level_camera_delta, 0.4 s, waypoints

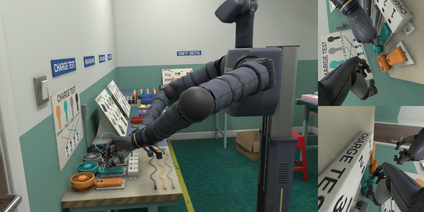R -246 485 1052, -84 54 0, -4 -6 -100, 6, tips 17 32 106, 18 62 108, 6 44 66, -10 42 57, -22 41 52. L -215 406 901, -72 49 -49, 56 -1 -83, 12, tips 17 -28 106, 18 -66 107, 6 -44 74, -10 -40 66, -21 -39 59. Base. Camera 521, -1 21 98, 100 3 0

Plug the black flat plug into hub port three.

R518473504500500500501t501499500i500500500m500500505r500499506l501498506 L501500502501500500500t501499500i500500500m500500500r500500500l499500500 B500500500
